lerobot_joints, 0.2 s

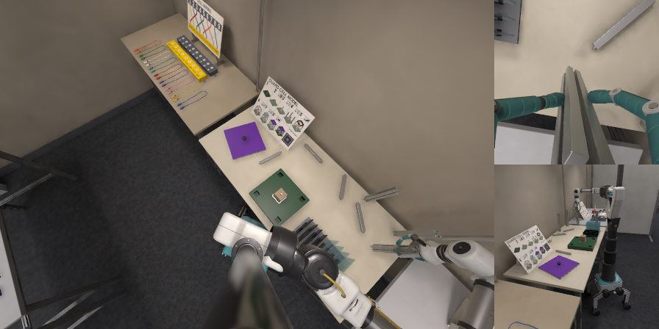R joints 96 113 -95 94 -93 91 -152, 247 -664 1077, 0 0 -100, 68 -74 0, 30, tips 0 -21 198, 20 10 202, -18 11 201. Torso joints 494. Base. Head 24 69. Camera 24 7 1994, 33 15 -93, 40 -91 -1
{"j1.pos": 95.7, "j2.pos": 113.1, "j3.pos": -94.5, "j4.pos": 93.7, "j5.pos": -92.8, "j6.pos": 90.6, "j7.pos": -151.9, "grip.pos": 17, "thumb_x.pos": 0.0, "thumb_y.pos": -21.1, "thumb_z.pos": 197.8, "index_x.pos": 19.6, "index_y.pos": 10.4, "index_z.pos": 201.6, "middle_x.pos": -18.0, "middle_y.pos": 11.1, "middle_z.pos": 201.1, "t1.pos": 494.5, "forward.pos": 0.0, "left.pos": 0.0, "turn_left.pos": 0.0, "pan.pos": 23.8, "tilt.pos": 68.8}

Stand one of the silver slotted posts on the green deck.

{"j1.pos": 96.9, "j2.pos": 113.5, "j3.pos": -90.4, "j4.pos": 104.8, "j5.pos": -92.0, "j6.pos": 96.7, "j7.pos": -143.4, "grip.pos": 9, "thumb_x.pos": 0.0, "thumb_y.pos": -12.6, "thumb_z.pos": 195.6, "index_x.pos": 2.1, "index_y.pos": 2.6, "index_z.pos": 196.1, "middle_x.pos": -0.3, "middle_y.pos": 3.1, "middle_z.pos": 195.2, "t1.pos": 494.3, "forward.pos": 0.0, "left.pos": 0.0, "turn_left.pos": 0.0, "pan.pos": 23.8, "tilt.pos": 68.8}
